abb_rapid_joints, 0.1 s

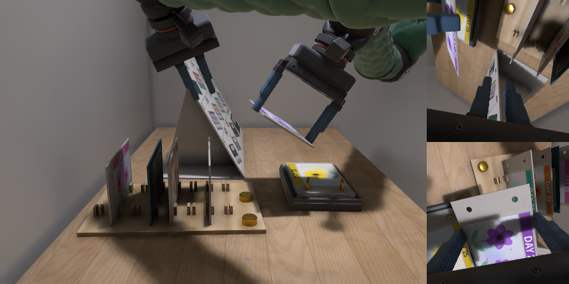R joints 27 27 -58 117 10 -87 147, 652 -14 953, 53 6 -84, 84 8 54, 99. L joints 52 19 -60 79 82 -89 -30, 797 -46 1004, -30 -42 -86, 92 11 -37, 20. Torso joints 915. Base. Camera 732 635 1092, 6 -96 -26, -100 -6 -1
T_ROB_R: MoveAbsJ [26.5,27.3,-58.0,117.1,10.1,-87.3,147.1], vmax, fine, tool0;
T_ROB_R: g_MoveTo 98.8;
T_ROB_L: MoveAbsJ [52.1,19.3,-59.7,79.2,81.6,-88.9,-29.7], vmax, fine, tool0;
T_ROB_L: g_MoveTo 20.0;
Set_torso [914.9];
Set_base [0.0,0.0,0.0];

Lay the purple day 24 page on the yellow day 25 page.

T_ROB_R: MoveAbsJ [26.1,26.8,-56.8,116.4,16.4,-92.2,147.2], vmax, fine, tool0;
T_ROB_R: g_MoveTo 84.8;
T_ROB_L: MoveAbsJ [52.3,20.2,-61.4,80.0,75.3,-84.1,-32.8], vmax, fine, tool0;
